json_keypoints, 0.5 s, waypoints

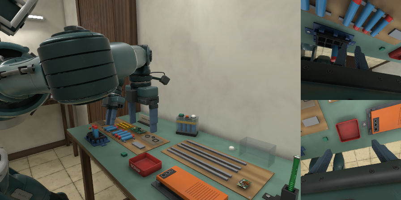R 357 -337 158, 0 0 -100, 0 -100 0, 99. L 388 -33 76, -36 -23 -90, 25 -96 15, 21. Base. Camera 47 -775 347, 61 77 -21, 78 -62 -3
{"right": {"points": [356.7, -337.4, 277.6, 357.1, -277.7, 157.7, 357.0, -396.6, 157.4]}, "left": {"points": [431.0, -5.1, 184.7, 392.9, -52.3, 79.3, 382.9, -13.5, 73.3]}, "base": [0.0, 0.0, 0.000]}

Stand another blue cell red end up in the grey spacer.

{"right": {"points": [356.8, -337.4, 278.0, 357.4, -277.6, 158.2, 357.2, -396.5, 157.8]}, "left": {"points": [410.4, -35.0, 177.7, 404.3, -63.2, 59.4, 401.4, -22.8, 56.9]}, "base": [-0.1, -0.1, 0.000]}
